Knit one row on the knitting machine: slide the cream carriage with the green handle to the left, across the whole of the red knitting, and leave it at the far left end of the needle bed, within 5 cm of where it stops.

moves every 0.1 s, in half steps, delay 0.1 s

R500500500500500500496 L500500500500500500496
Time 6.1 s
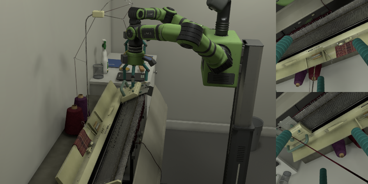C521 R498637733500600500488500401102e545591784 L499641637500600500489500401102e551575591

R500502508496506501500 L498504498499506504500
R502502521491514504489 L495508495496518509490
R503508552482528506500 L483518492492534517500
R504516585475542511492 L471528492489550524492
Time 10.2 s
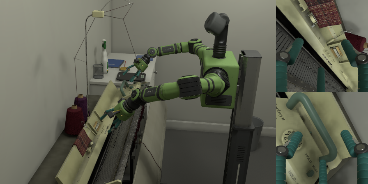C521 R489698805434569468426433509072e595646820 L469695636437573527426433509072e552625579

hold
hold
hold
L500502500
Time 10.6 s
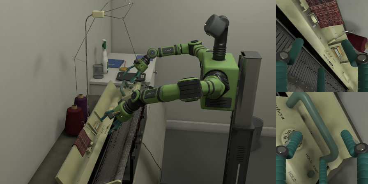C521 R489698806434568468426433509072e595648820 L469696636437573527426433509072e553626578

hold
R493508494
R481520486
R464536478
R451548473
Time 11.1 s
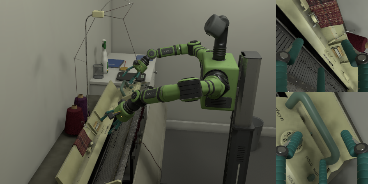C521 R487700804434569468426433509072e594648820 L469696636437573527426433509072e553626578

R452548473
R461540479
R476524487
R489512494
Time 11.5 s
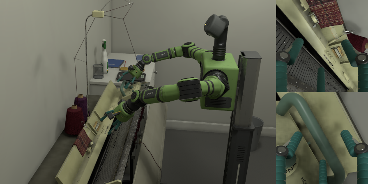C521 R480708800435569468426434509072e585651818 L469696636437573527426433509072e553626578

hold
hold
R500500500500500500460
R500500500500500500460
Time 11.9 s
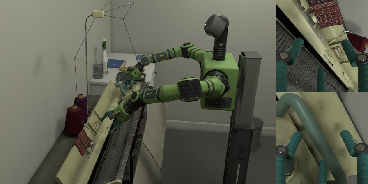C521 R479709800434569468426433509072e584651817 L469696636437573527426433509072e553626578

R500500500500500500460
R500500500500500500460
R500500500500500500469
R502502500500500500500
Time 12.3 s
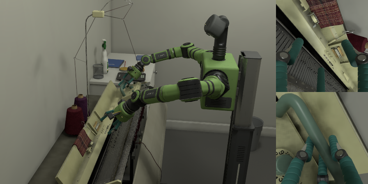C521 R479708800434569468426433509028e584651817 L469696636437573527426433509072e553626578

R500502492
R498502479
R497502448
R491502406
R488502373
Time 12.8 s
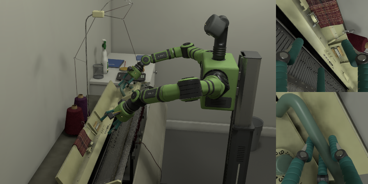C521 R478708798434569468426433509028e583651817 L469696637437573526426433509072e553626578

R486502354e454486484
R485502350e449484481
R485502352e438488473
R487502352
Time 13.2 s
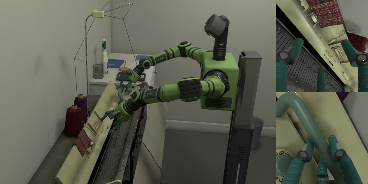C521 R476708779434569470426433509028e577649815 L469696637437573527426433509072e553626579

R487502350
R485502348
R486502346
R486502344
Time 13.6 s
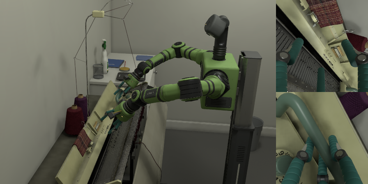C521 R474708757434569471426433509028e567649810 L469696637437573526426433509072e553626578

R485502341e420520434
R485502339e421516428
R485502339e419514417
R485502339
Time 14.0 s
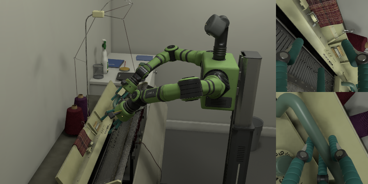C521 R471708735433569471427433509028e555653801 L470696637437573526426433509072e553626578

R485502341
R485502341
R485502341
R485502341
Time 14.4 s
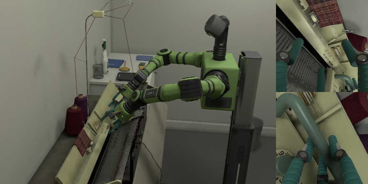C521 R468708713433569471427433509028e543655786 L470696637437573526426433509072e553626578

R485502341e452512379
R487502342e459508375
R487502342
R487502348
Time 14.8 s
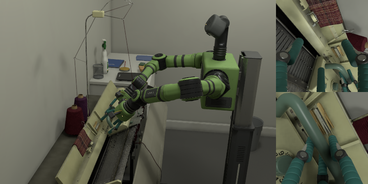C521 R466708690434569471426433509028e534657767 L470695637437573526426433509072e553626578

R487502358
R491502381
R493502409
R497502438
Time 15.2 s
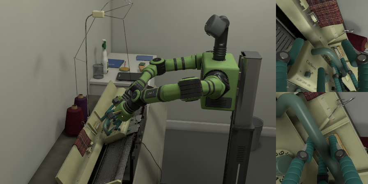C521 R463708669434569471426433509028e531658748 L470696637437573526426433509072e553626578

hold
hold
hold
R502502482
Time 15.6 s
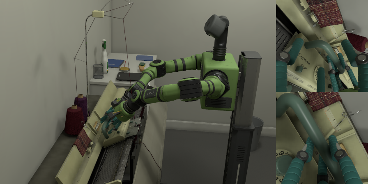C521 R463708664434569471427433509028e531659742 L469696637437573526426433509072e553626578

hold
hold
hold
R503502486496496499540
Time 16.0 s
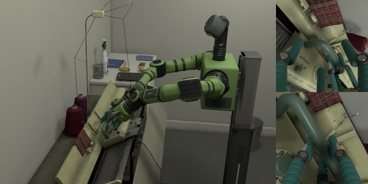C521 R463708663434569471427433509028e531659742 L469696637437573527426433509072e553626578

R503502486496496499540
R500502492496498499540
R498498500498500500523
hold
